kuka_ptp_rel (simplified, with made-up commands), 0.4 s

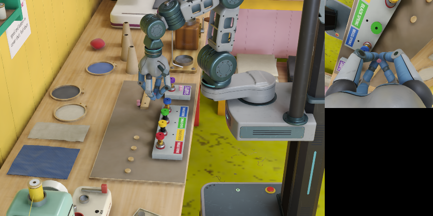R joints -14 -11 -14 127 1 68 44, 446 144 107, 0 -1 -100, 94 -33 0, 6, tips 0 -12 156, 13 0 156, 0 13 157, -12 0 157. Torso joints 530. Base. Camera 366 1797 1096, 3 -84 -54, -100 -2 -1

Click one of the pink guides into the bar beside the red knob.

PTP_REL {A1 -8.30, A2 -7.46, A3 4.52, A4 -6.25, A5 1.06, A6 1.51, A7 -9.65}
GRIP(0.0)
